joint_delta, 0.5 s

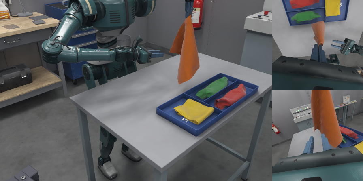R joints 59 56 -86 122 -20 4 -96, 407 -11 213, 30 94 -14, 95 -31 -1, 26. L joints 136 19 -122 80 -45 87 28, 482 101 395, 1 -1 -100, -33 -95 1, 2. Torso joints 467. Base. Camera 1197 -885 665, -65 58 -49, 68 74 -2

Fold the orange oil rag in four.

R403498566540482413481500 L499487491483507498549498 B500500500
